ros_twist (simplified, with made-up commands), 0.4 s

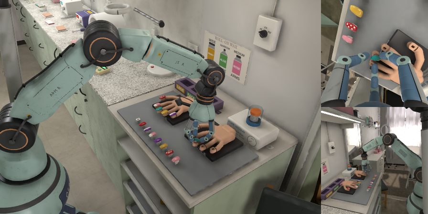R 548 1 963, -13 -6 -99, 92 37 -14, 29, tips 0 -22 147, 19 11 147, -19 11 147. Base. Camera 287 -707 1619, 15 80 -58, 98 -18 -1

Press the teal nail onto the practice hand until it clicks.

twist: {linear: {x: -0.009, y: -0.005, z: 0.017}, angular: {x: 0.20, y: -0.48, z: 0.00}}
gripper: {position: 0.029}
thumb: {thumb_x: 0.000, thumb_y: 0.000, thumb_z: 0.000}
index: {index_x: 0.000, index_y: 0.000, index_z: 0.000}
middle: {middle_x: 0.000, middle_y: 0.000, middle_z: 0.000}
cmd_vel: {linear: {x: 0.000, y: 0.000}, angular: {z: 0.000}}
